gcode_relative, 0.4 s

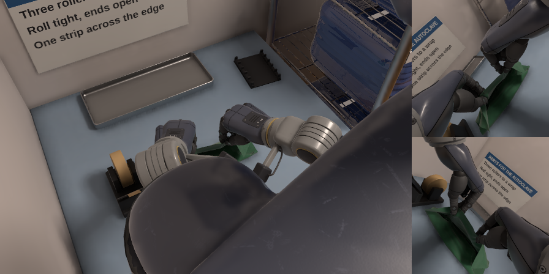R 430 4 942, 40 16 -90, 83 35 43, 0, tips 10 42 125, 17 51 125, 6 46 63, -10 43 56, -22 42 51. L 434 92 941, 18 -10 -98, -85 48 -21, 0, tips 18 -43 125, 25 -53 127, 5 -45 124, -10 -43 56, -22 -42 51. Base. Camera -54 265 1643, 57 -25 -78, -44 -90 -3

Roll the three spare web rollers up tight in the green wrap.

T1 G91 G1 X-3.8 Y-0.1 Z5.2
T2 G91 G1 X-3.0 Y-0.3 Z5.2
